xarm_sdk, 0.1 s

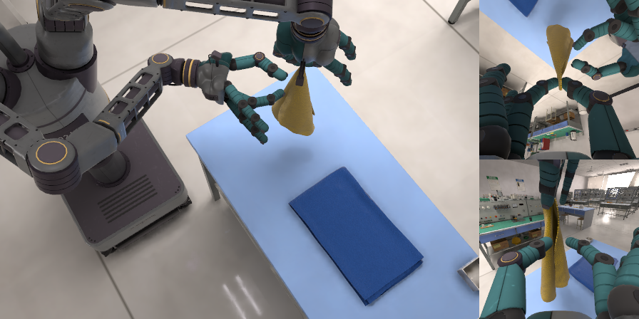R 522 611 1211, 67 74 -2, 74 -67 0, 31, tips 0 -31 231, 37 164 207, 0 28 235, -37 164 206. L 551 678 1312, -20 18 -96, -70 -71 1, 0, tips 0 17 232, 37 -124 232, 0 -11 235, -37 -124 232. Camera 1093 176 2396, -34 17 -93, 54 84 -5
right.set_servo_cartesian([522.0, 611.0, 1211.1, 176.4, -88.6, 51.4])
right.set_gripper_position(129)
right.move_thumb(0.0, -30.7, 231.4)
right.move_index(36.8, 164.0, 206.5)
right.move_middle(0.0, 28.1, 234.7)
right.move_ring(-36.8, 164.2, 206.4)
left.set_servo_cartesian([550.7, 678.5, 1312.4, 179.4, 15.4, -44.8])
left.set_gripper_position(0)
left.move_thumb(0.0, 17.0, 232.3)
left.move_index(36.8, -124.2, 232.1)
left.move_middle(0.0, -10.7, 235.1)
left.move_ring(-36.8, -123.8, 232.1)

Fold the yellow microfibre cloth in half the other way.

right.set_servo_cartesian([522.1, 610.9, 1211.1, 176.5, -88.6, 51.3])
right.set_gripper_position(132)
right.move_thumb(0.0, -31.3, 231.6)
right.move_index(36.9, 163.8, 206.6)
right.move_middle(0.0, 28.6, 234.8)
right.move_ring(-36.9, 164.1, 206.6)
left.set_servo_cartesian([550.8, 678.4, 1312.6, 179.4, 15.4, -44.8])
left.move_thumb(0.0, 0.0, 224.7)
left.move_index(36.9, -124.8, 232.0)
left.move_middle(0.0, 16.5, 221.8)
left.move_ring(-36.9, -124.2, 232.3)
